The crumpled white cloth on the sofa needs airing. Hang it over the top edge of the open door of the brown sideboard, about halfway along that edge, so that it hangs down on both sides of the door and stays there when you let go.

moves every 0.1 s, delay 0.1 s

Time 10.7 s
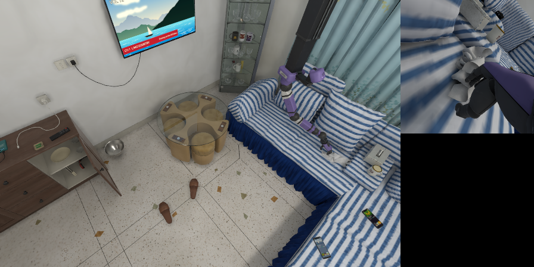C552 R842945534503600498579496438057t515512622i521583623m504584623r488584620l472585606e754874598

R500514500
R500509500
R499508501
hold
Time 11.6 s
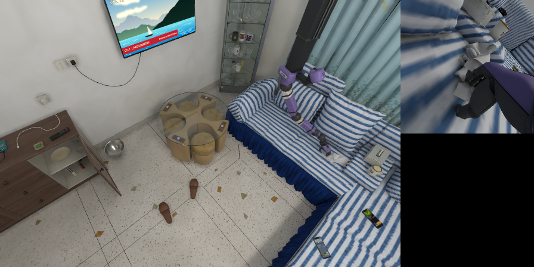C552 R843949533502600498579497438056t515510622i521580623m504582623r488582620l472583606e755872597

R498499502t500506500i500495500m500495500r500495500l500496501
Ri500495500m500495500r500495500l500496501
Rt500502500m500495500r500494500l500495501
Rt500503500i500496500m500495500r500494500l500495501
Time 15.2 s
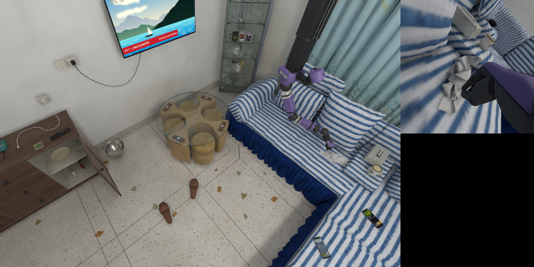C552 R842923534507600494578491438000t515543622i521553621m504551623r488552619l472553607e749878602

R499449500496500495500t502512494i500493497m501497498
R499447501495499494500t501505498i500497499m501500500
R499446501495499493500t501502499i500498499
R499445501495500493500
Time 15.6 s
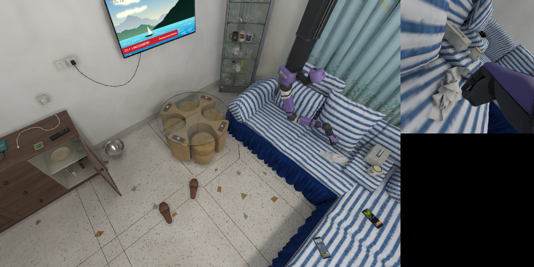C552 R842898534516598487577480440000t515545622i522554621m504551623r488552619l472553607e748879603

R499445502494500492500
R500445502493500492500
R499446502493500492500
R499445502493500491500t500503498
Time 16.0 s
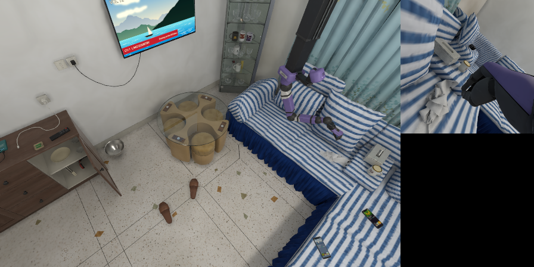C552 R842878534526594479574467442000t515544622i522554620m504551623r488552619l472553607e748878603

R499445501493500490500i500498499
R499446501493500490500
R499446501492500490500
R499446502492500490500
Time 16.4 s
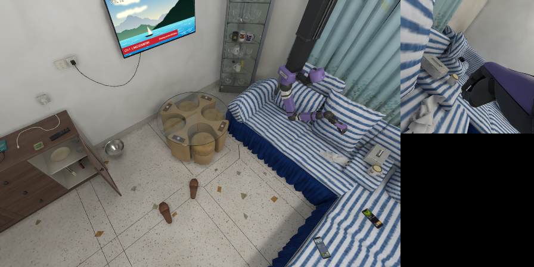C552 R842855535538587470569451446000t515544621i522553620m504550623r488552619l472553607e751877601

R499446502493500491500t500503499
R499446502493500491500
R499445501493499491500
R499446502493499491500
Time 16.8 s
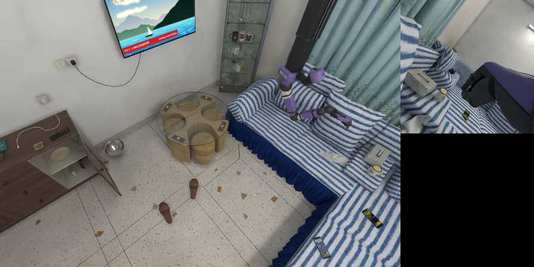C552 R842829535551576460560435453000t515544621i522553620m504550623r488552619l472553607e755872597

R499447501493500491500
R500448502493500491500
R500451502493500492500
R499463500495500493500
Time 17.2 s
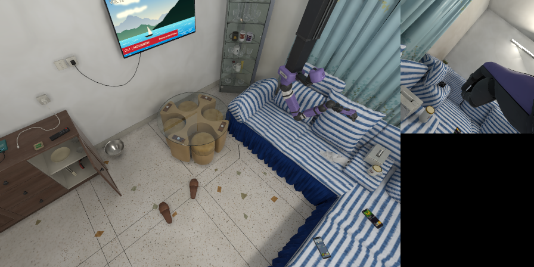C552 R842809536559567454553425459000t515544621i522553620m504550623r488552619l472553607e761866593

R499477500497500495500
R499490500
R500496501
hold
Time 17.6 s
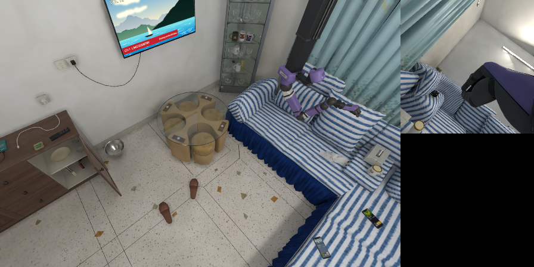C552 R842800536562561452549421462000t515544621i522553620m504550623r488552619l472553607e763864592

hold
R500508499501500501500l500501500
R500517499502500503500t500495501i500506502m499508501r499508501l498508501
R501532499504500505500t499479502i502520504m499520502r500517502l498518501
